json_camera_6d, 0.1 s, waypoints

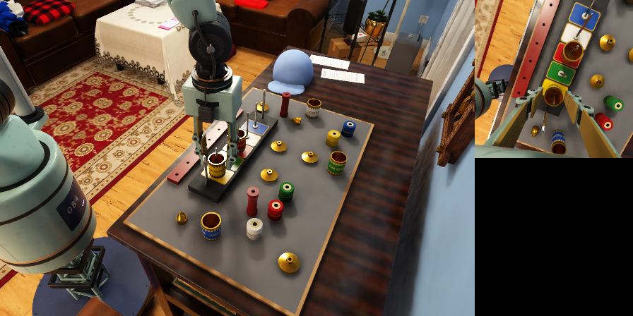R -57 -1 858, -1 71 71, 97 19 -18, 61. Camera 707, 0 -70 -71
{"arm": {"position": [-0.057, -0.001, 0.858], "rotation": [0.259, -0.683, 0.682, 0.966, 0.189, -0.178], "gripper": 0.061}}

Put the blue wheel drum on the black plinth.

{"arm": {"position": [-0.056, -0.029, 0.829], "rotation": [0.256, -0.685, 0.682, 0.967, 0.184, -0.178], "gripper": 0.061}}
